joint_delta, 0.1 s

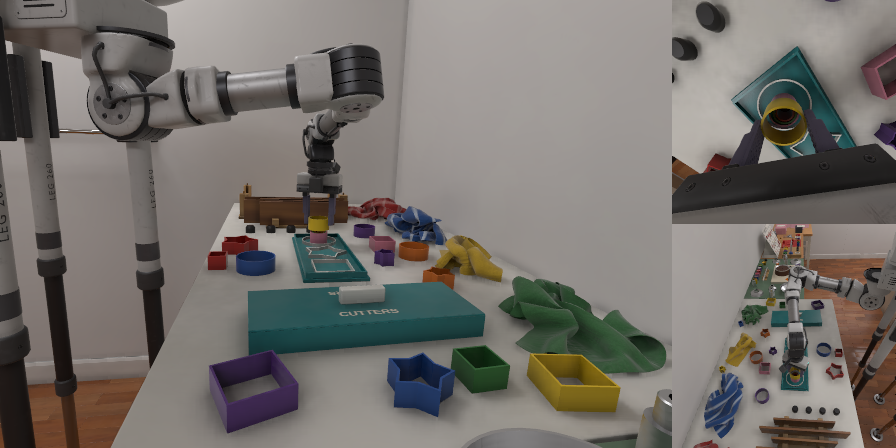R joints -5 100 -100 115 -85 78 28, 452 391 71, 0 -1 -100, 100 1 0, 54. Torso joints 635. Base. Camera 716 -566 272, -22 95 -21, 97 23 4

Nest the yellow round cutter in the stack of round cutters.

R500498497498497498499497
